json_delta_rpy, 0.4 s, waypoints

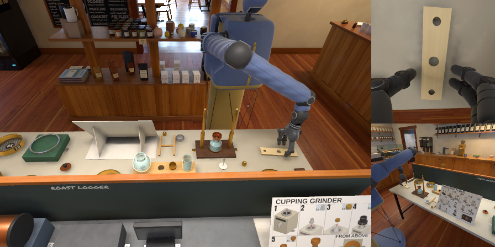R 682 159 846, 0 0 -100, -99 13 0, 70, tips 0 -47 177, 15 45 178, -15 45 178. Base. Camera 1480 -507 1763, -76 6 -65, 7 100 1

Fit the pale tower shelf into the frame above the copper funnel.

{"arm": {"position": {"x": 0.3, "y": 0.6, "z": -8.6}, "rotation": {"roll": 0.0, "pitch": -0.2, "yaw": -0.4}, "thumb": {"thumb_x": 0.0, "thumb_y": -0.4, "thumb_z": 0.0}, "index": {"index_x": 0.0, "index_y": 0.8, "index_z": -0.1}, "middle": {"middle_x": 0.0, "middle_y": 0.4, "middle_z": 0.0}}}
